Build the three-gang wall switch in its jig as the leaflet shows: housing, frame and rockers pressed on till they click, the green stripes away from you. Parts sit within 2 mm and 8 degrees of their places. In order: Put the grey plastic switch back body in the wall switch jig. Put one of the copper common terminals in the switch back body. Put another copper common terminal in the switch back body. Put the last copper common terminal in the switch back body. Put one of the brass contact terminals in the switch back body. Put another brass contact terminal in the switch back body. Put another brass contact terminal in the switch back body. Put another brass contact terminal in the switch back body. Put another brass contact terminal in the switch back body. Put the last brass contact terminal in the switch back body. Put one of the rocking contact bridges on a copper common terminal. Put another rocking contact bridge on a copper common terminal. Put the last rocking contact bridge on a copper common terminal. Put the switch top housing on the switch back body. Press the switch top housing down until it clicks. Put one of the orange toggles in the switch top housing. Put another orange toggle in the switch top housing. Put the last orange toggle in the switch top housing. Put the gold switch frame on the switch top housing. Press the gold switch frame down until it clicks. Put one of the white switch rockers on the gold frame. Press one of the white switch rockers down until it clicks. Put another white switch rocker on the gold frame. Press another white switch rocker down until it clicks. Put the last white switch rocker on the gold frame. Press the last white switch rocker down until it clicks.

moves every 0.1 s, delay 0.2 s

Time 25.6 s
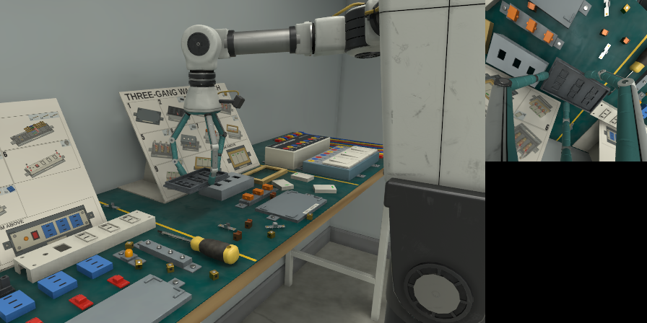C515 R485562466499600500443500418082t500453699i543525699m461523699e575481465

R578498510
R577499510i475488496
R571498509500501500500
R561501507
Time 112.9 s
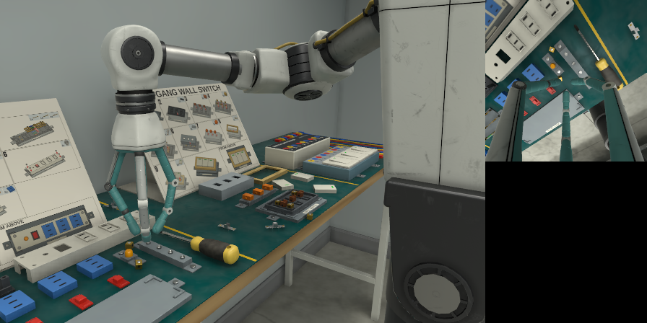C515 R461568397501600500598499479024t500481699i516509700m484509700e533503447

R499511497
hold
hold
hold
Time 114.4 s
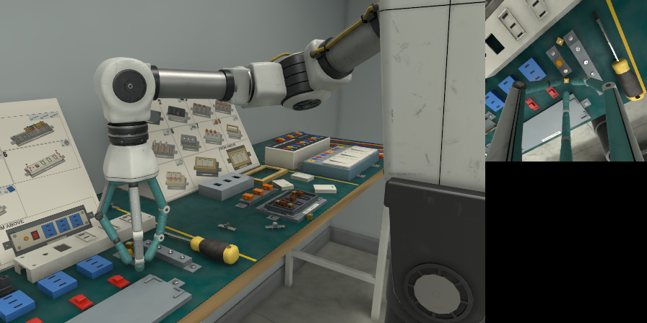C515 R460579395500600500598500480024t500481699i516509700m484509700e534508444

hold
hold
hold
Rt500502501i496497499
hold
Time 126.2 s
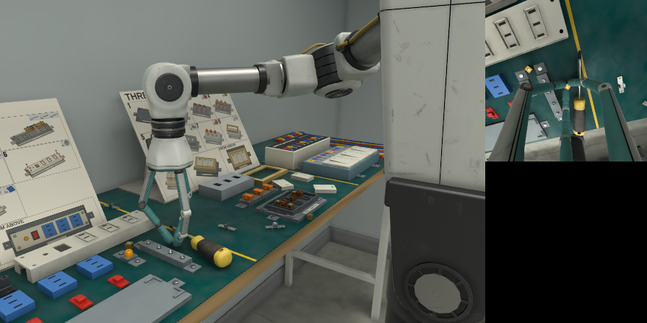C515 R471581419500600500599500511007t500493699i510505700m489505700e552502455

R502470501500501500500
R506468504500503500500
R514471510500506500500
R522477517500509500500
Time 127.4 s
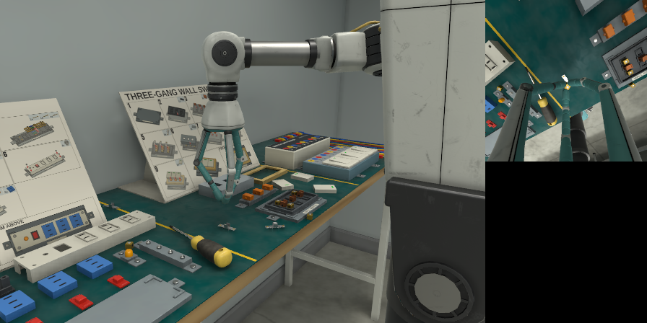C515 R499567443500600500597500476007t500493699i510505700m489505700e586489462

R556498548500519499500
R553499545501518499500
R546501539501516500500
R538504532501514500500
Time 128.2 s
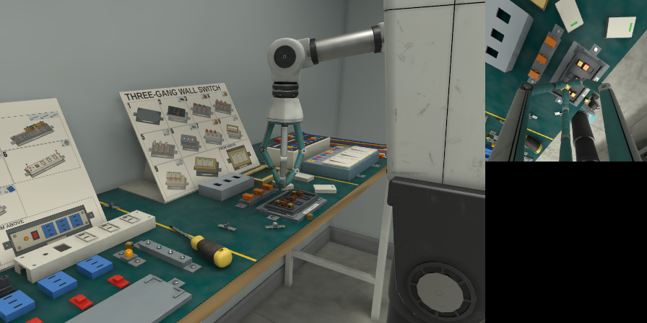C515 R529570470500600500582500442007t500494699i510505700m489505700e614476457

R501510500i494498498m507499498
hold
hold
hold
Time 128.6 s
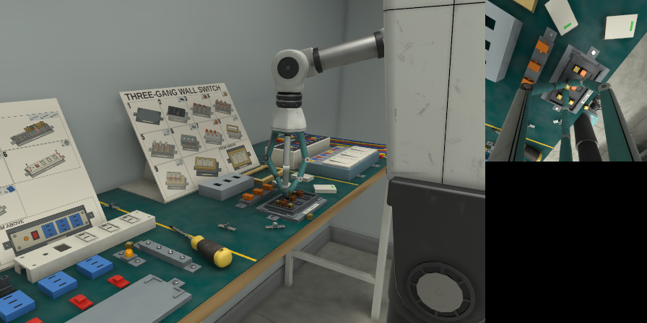C515 R530575471500600500580500441007t500494699i510505700m489506700e614477457

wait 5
R500499499
R500500499
R500501499
R500503499
R500504499
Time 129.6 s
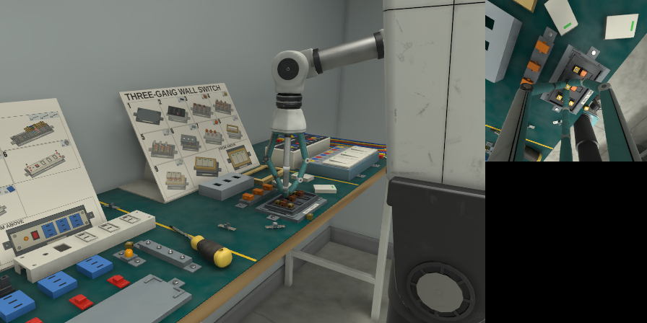C515 R530575471500600500580500441007t500494699i510505700m489506700e614477457

R500504499
R499504498
R499504498
R500504498
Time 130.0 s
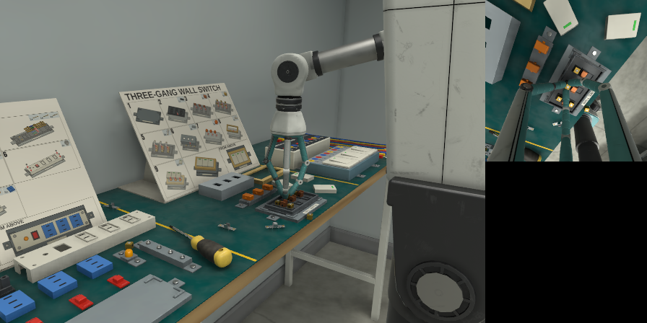C515 R530577471500600500580500441007t500494699i510505700m489506700e614478457

hold
R500498499t500502500i492497497m507497497
R500498499
hold
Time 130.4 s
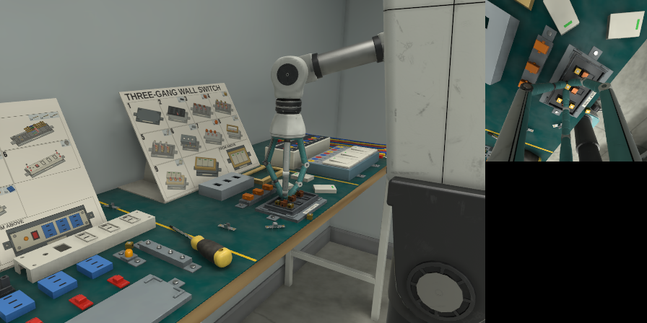C515 R530578471500600500580500441007t500494699i511505700m489506699e614478457

Rm507497498
Ri492498498
hold
Ri493498498
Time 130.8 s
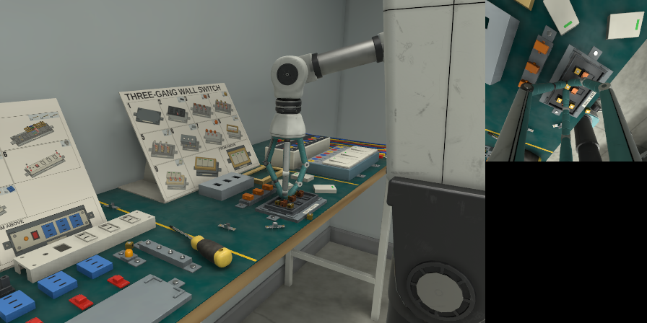C515 R530578471500600500580500441007t500493699i510505699m489506699e614478457

Rt500501500i497499499m503499499
R500499498t500499500i500500499m499500500
Ri501501500m499501500
Rt500498500i502501500m499501500
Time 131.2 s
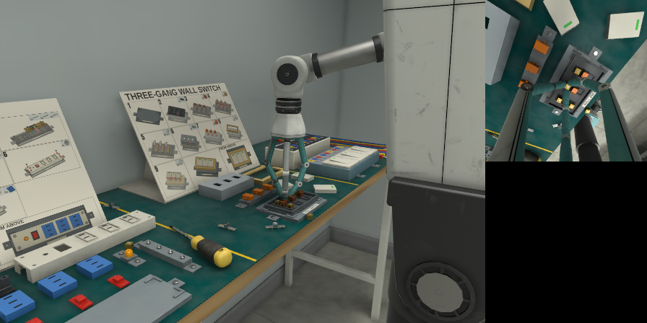C515 R530578471500600500581500441008t500493699i511505700m489506699e614478457

Rt500497500i502501500m498501500
Rt500496500i503502500m497502500
Rt500491500i503503500m496503500
Rt500490501i502502500m498502500
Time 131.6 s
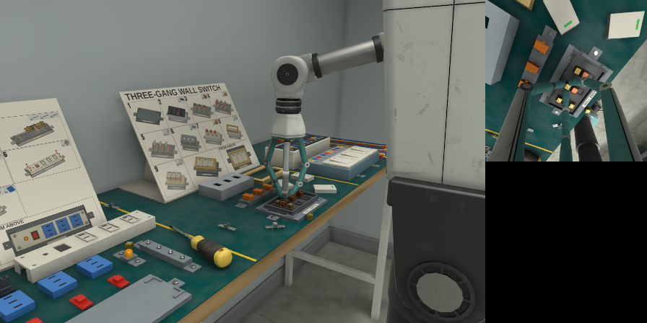C515 R530578471500600500581500441013t500491699i513506700m487507700e614478457

Rt500489501m500501500
Rt500489502
Rt500489502
R499499500t500489503
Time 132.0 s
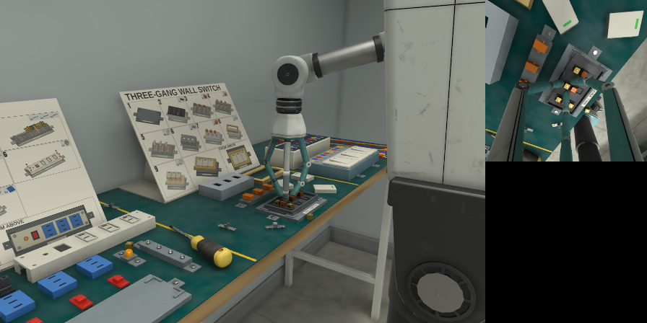C515 R530578471500600500581500441020t500486698i515508700m485509699e614478457

R499496500t500489503
R498493500t500488503
R498490500
R498490500t500491502
R500491499t500505499
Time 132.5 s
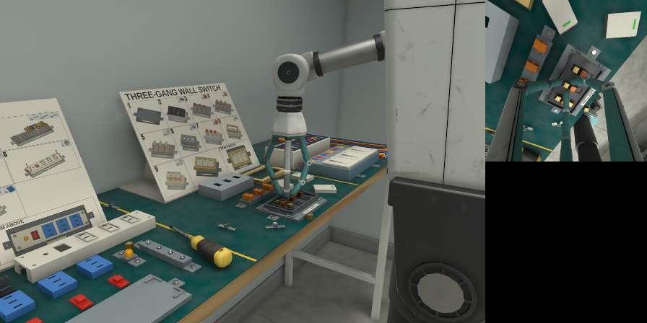C515 R530576471500600500581500441027t500475701i515508700m485509699e614478457

Rt500508499
hold
hold
Rt500501500
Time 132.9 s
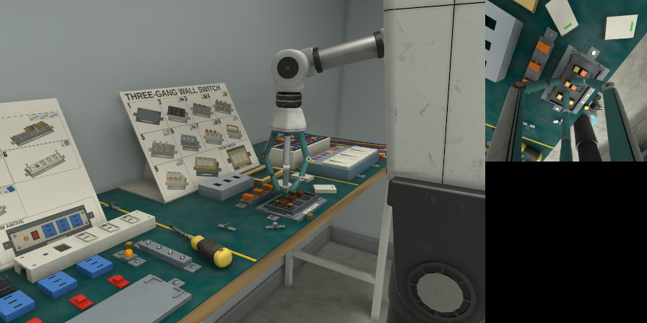C515 R530574471500600500581500441023t500481700i515508700m485509699e614477457

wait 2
R499491498500498500500t500498500i502502500m498501500
R496484496500496500500
R487480489500492500500
R475483480500489500500
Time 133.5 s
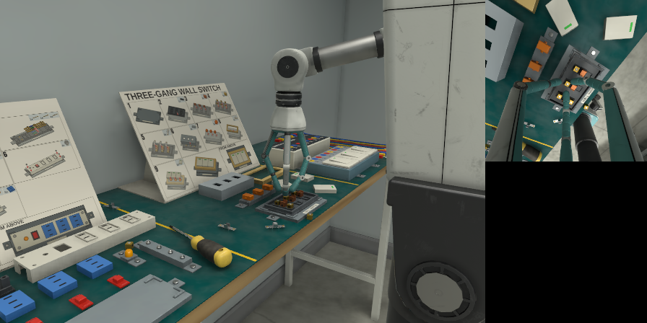C515 R530572471500600500582500442026t500481700i517510700m484510700e615476457

R459489469500485500500
R446495461500482500500
R438498456501479500500
R434498453501477500500
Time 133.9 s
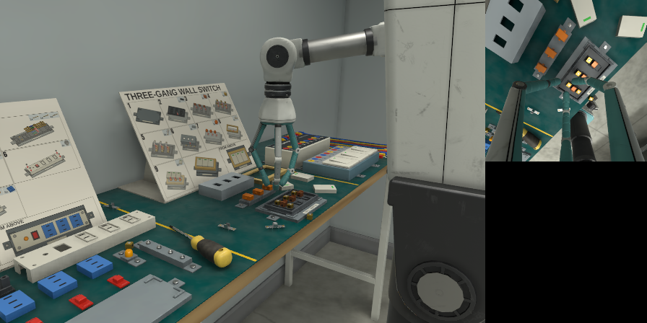C515 R518568463500600500590500455027t500480700i517510700m483510700e606481460

R433499452501476500500
R433499451500475500500e430523502
R433499451500474500500
R434498452500474500500
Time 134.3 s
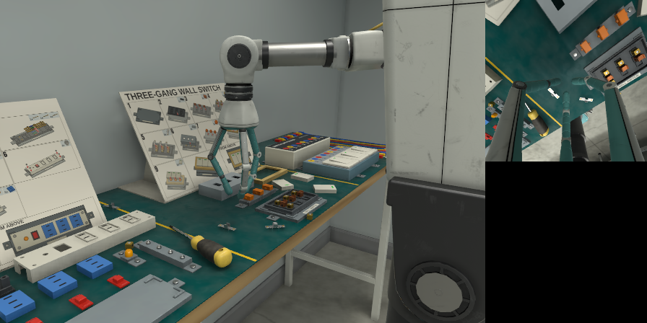C515 R496568447500600500598500482027t500480700i517510700m483510700e583492462

R433498452500475500500
R434499452500476500500
R436499454500478501500
R442499457501480501500
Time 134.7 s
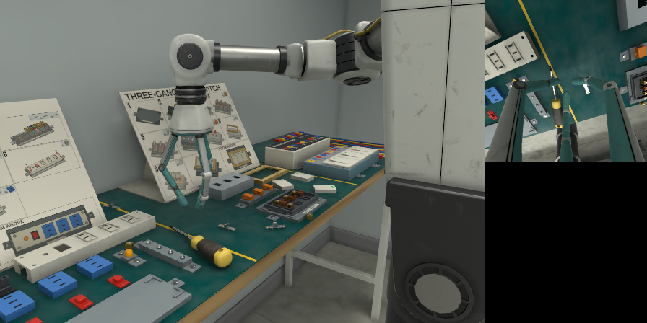C515 R473568432501600500599499511027t500480700i517510700m483510700e557497458

R450499463501483501500
R459500469500486501500
R472503479500490500500
R483506487500493500500
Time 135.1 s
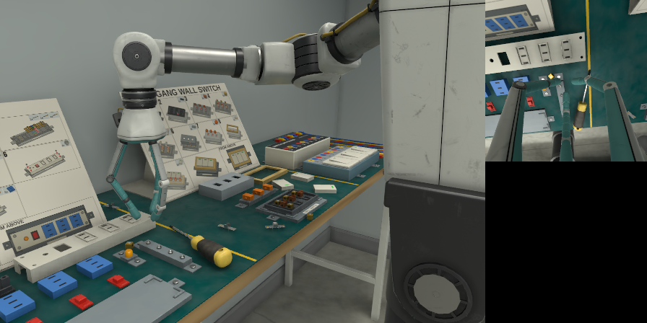C515 R455568419501600500595499532027t500480700i517510700m483510700e537498451

R492505493
hold
hold
R500499499500500501500
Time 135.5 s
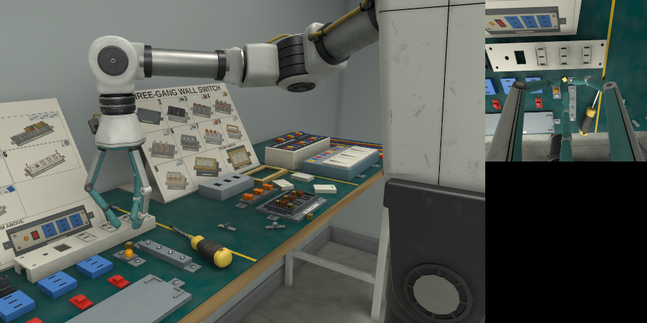C515 R450570415501600500593499538027t500480700i517510700m483510700e532499449

hold
hold
hold
R500508499
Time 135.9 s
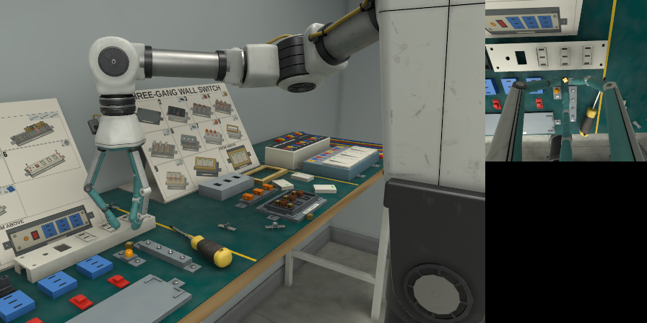C515 R450570415500600500593500538027t500480700i517510700m483510700e533499449

R500517499500499500500
R500522498
R500519498
R500511499
hold
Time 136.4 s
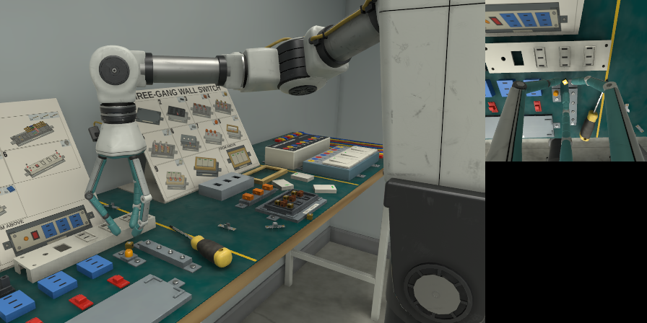C515 R450576415500600500592500539027t500480700i517510700m483510700e533501448

hold
hold
R500499498
R500501498
R500503498
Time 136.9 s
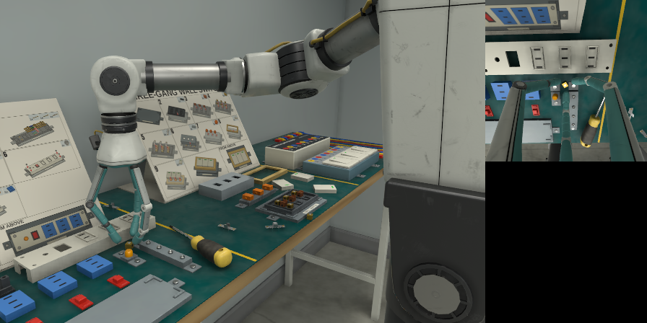C515 R450578416500600500592500539027t500480700i517510700m483510700e533502447

R500504499
R501504499
R501504499
R501504498
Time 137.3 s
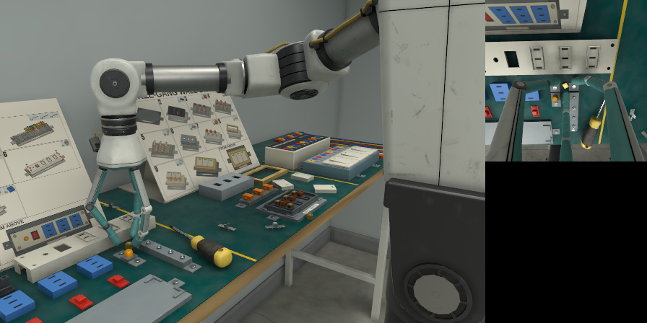C515 R450579415500600500592500539027t500480700i517510700m483510700e533502447

hold
R500501498
hold
hold
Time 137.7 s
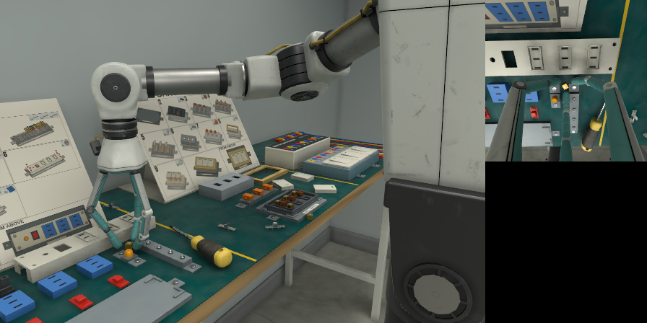C515 R450581415500600500592500539027t500480700i517510700m483510700e533503447

Rt500506500i495497500m504497500
hold
Rt500506500m504497500
Rt500506500i495497500m505498500
Rt500506500i495497500m505498500
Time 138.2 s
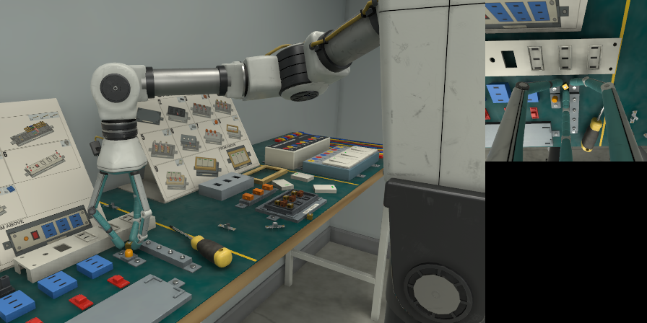C515 R450581415500600500592500539016t500486700i513507700m487507700e533503447

Rt500501500i495497500m501500500
Ri495497499
Ri499500500
Rt500508498i495498498m507495497
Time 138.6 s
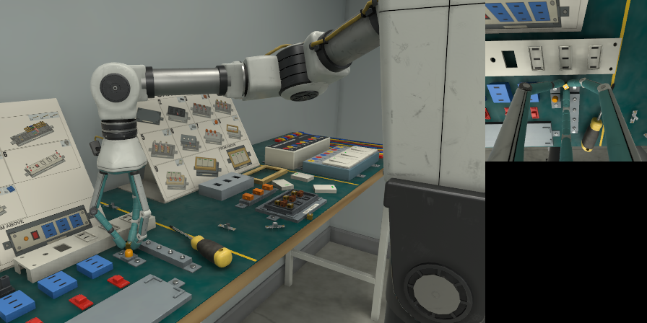C515 R450581415500600500592500539011t500488700i508504700m488508700e533503447

Ri495498498m509494497
Ri495497498
Rt500506498i495496498
hold
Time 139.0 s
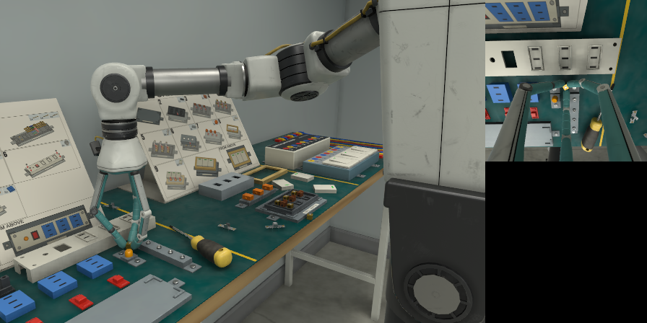C515 R450581415500600500592500539008t500490700i507504699m489508700e533503447

hold
R500489499
R501478499
R504469501500502500500t500507498m507493497
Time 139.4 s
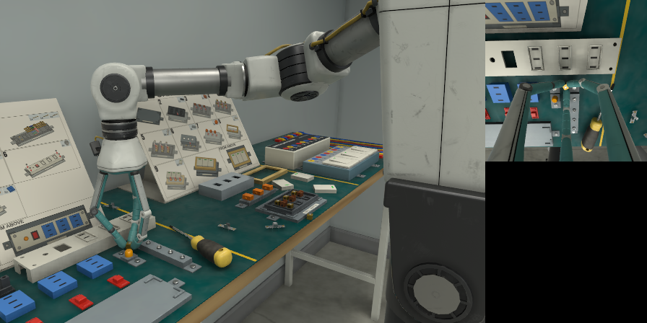C515 R450580415500600500592500539008t500490700i507504699m489508700e533503447

R509468504500506500500
R518472509500513500500
R527479514500520499500
R539487520500527499500
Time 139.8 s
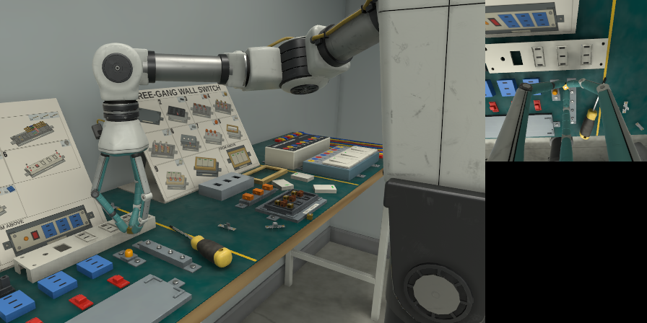C515 R452571417500600500594500533008t500490700i507504699m489507700e535499450

R548493526500534499500
R559497532500539500500
R566498536500544500500
R570499538500547500500
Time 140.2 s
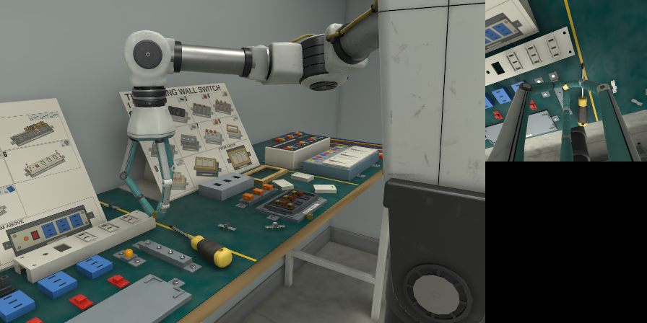C515 R467567425500600500600500497008t500490700i507504699m489507700e551498456

R571499538500550499500
R571499538500551499500
R571499538500551499500
R571498538500551499500
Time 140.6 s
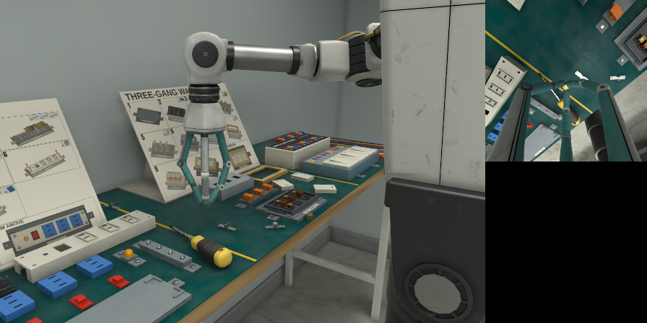C515 R491568439500600500583500444008t500490700i507504699m489507700e577496461

R571498539501549499500
R571498538500547499500
R569499537500543499500
R562499533500539500500
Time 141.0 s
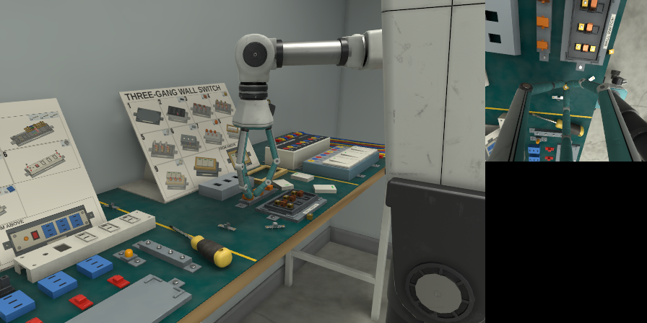C515 R515568452500600500539500408008t500490700i507504699m489507700e603486460

R554502529501533500500
R540508522501526500500
R529514516500518499500
R516518508500511499500
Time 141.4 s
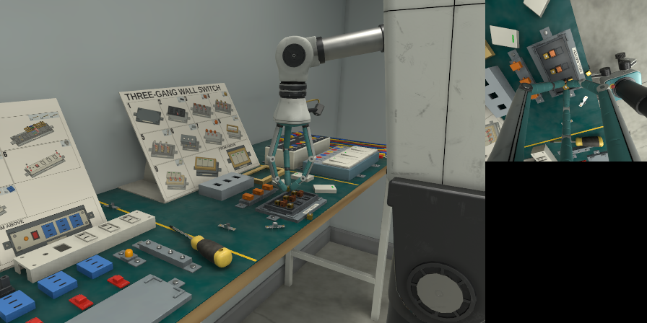C515 R534569463500600500499500400008t500490700i507504699m489507700e620473455

R507517503
R502511499
R500505498
hold
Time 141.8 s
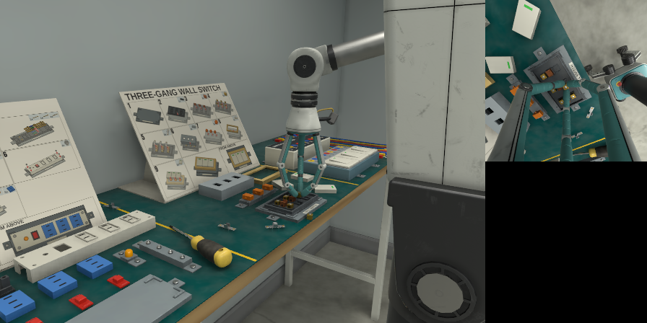C515 R538574465501600500489500401008t500490700i507504699m489507700e621473454

hold
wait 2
R500498498500500501500
hold
hold
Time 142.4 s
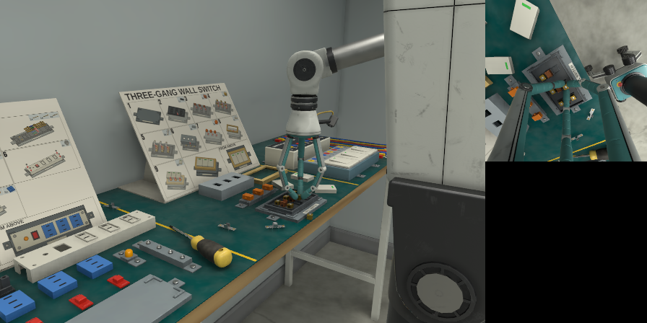C515 R538575465501600500489500401008t500490700i507504699m489507700e621473454

hold
R500499499
R499500500500499500500
R498500500
R498502500
R498503499500499500500
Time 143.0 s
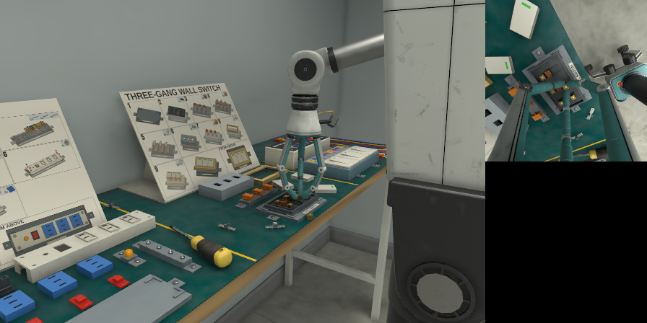C515 R538575465500600500489500401008t500490700i507504699m489507700e621473454

R500504499
R500504499
R500504499
R500504499
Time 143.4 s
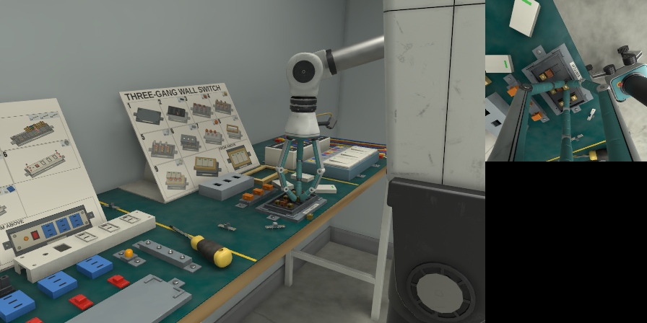C515 R538577466500600500490500400008t500490700i507504699m489507700e621474454

R500503498i495498498m507493497
R500498499
hold
R500498499
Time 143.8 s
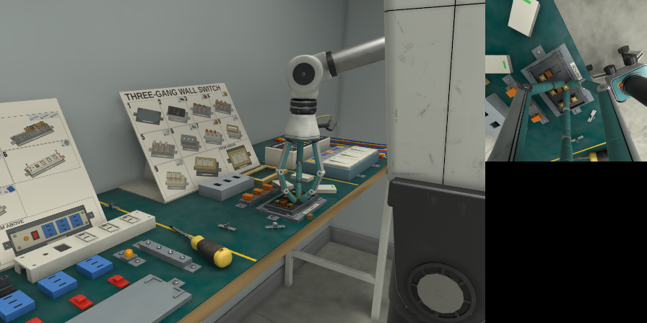C515 R538577466500600500490500400008t500490700i507504699m489507700e621474455

hold
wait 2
R500496498
R500494498
hold
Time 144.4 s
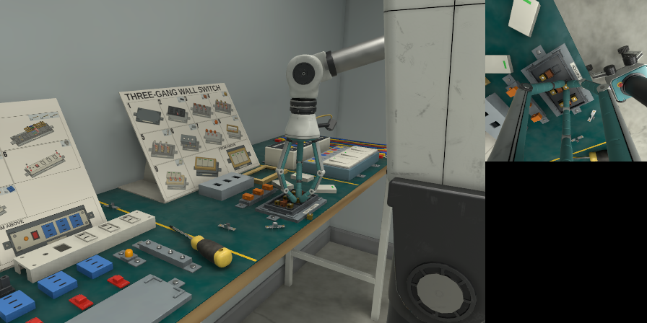C515 R538577466500600500490500400008t500490700i506504699m489507700e621474455

hold
hold
hold
hold
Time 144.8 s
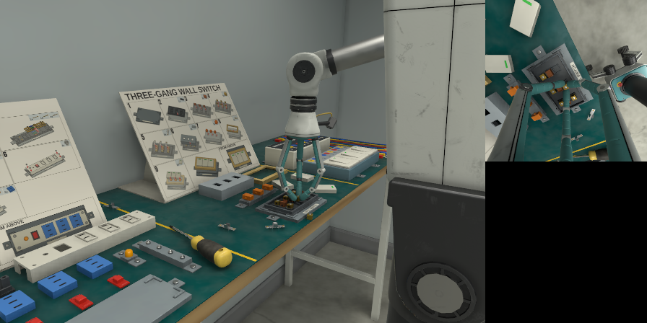C515 R538576466500600500490500400008t500490700i506504699m489507700e621474454

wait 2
R500498499500499500500
R501498499501498500500
R501499500501497500500
R501501499i496497498
R500503499
R500504499
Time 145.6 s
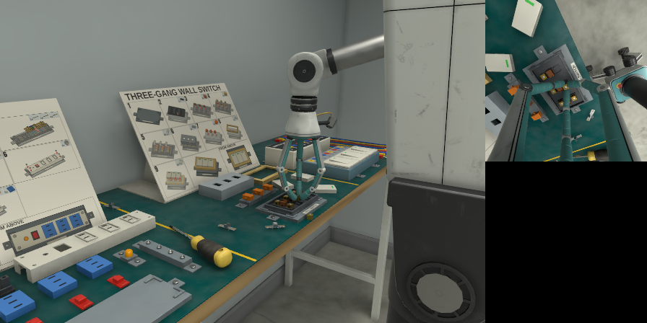C515 R538576466500600501493501400008t500490700i506504699m489507700e621473454

R500504499
R500503499
R500498499
R500498499
